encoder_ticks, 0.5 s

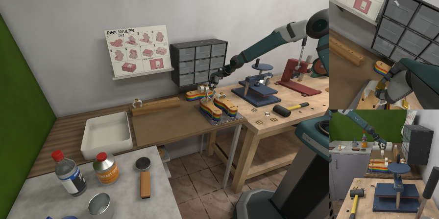R joints 68 27 102 11 26, 320 -564 1115, 29 0 -96, 3 -100 1, 9, tips 15 30 124, 15 63 125, 6 44 65. Torso joints 731. Base. Camera 853 300 1581, -19 -82 -54, -96 26 -6
2820,2353,3205,2174,2346,9,15,30,124,15,63,125,6,44,65,731,0,0,2048

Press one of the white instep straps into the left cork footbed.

2819,2368,3212,2152,2347,0,15,35,123,16,56,124,6,44,65,731,0,0,2048
